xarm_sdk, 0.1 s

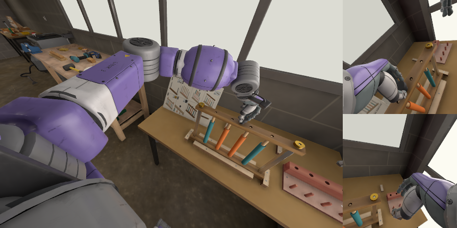R 465 -252 376, 19 23 -95, 77 -64 0, 44, tips 15 17 124, 24 76 125, 6 76 126, -10 40 66. L 533 0 321, 0 1 -100, -88 48 0, 25, tips 16 -27 124, 24 -67 125, 6 -67 125, -10 -42 57. Base. Head 37 44. Camera 85 49 666, 58 43 -70, 60 -80 0
right.set_servo_cartesian([465.1, -251.7, 376.5, 180.0, -17.4, 49.9])
right.set_gripper_position(393)
right.move_thumb(15.2, 16.8, 124.0)
right.move_index(23.9, 76.1, 125.3)
right.move_middle(6.4, 76.4, 125.8)
right.move_ring(-10.0, 40.3, 65.7)
left.set_servo_cartesian([532.8, 0.5, 320.6, 179.8, 0.2, -118.9])
left.set_gripper_position(217)
left.move_thumb(16.1, -27.3, 124.0)
left.move_index(23.8, -66.8, 124.9)
left.move_middle(6.3, -67.0, 124.9)
left.move_ring(-10.1, -41.6, 57.4)
base.move(0.0, 0.0, 0.0)
head.move(36.6, 44.1)

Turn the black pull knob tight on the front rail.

right.set_servo_cartesian([465.5, -251.8, 376.4, 180.0, -17.4, 49.9])
right.set_gripper_position(400)
right.move_thumb(15.4, 16.8, 123.9)
right.move_index(23.8, 75.6, 125.2)
right.move_middle(6.5, 76.3, 125.8)
right.move_ring(-10.0, 41.0, 65.0)
left.set_servo_cartesian([534.2, 1.7, 320.3, 179.6, 0.0, -140.5])
left.set_gripper_position(88)
left.move_thumb(13.2, -32.3, 123.0)
left.move_index(23.3, -63.6, 124.0)
left.move_middle(6.7, -63.5, 123.7)
left.move_ring(-10.0, -41.7, 56.6)
base.move(-0.1, 0.0, 0.0)
